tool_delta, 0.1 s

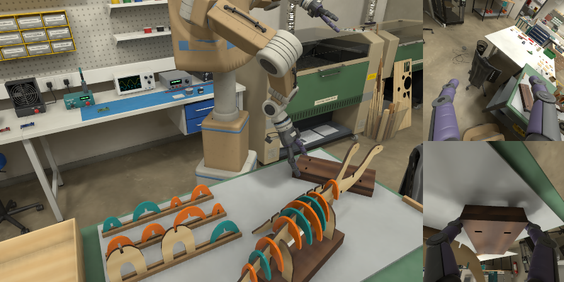R 290 581 842, 41 88 -23, 48 0 88, 103, tips 0 -60 147, 0 60 147. L 531 182 1308, 61 52 -60, -42 -43 -80, 126, tips 0 75 146, 0 -74 147. Base. Camera 619, -3 49 87, 100 6 0

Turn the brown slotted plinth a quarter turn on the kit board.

R508477496491500483485t500529499i500456497 L500500500500500500500 B500500500
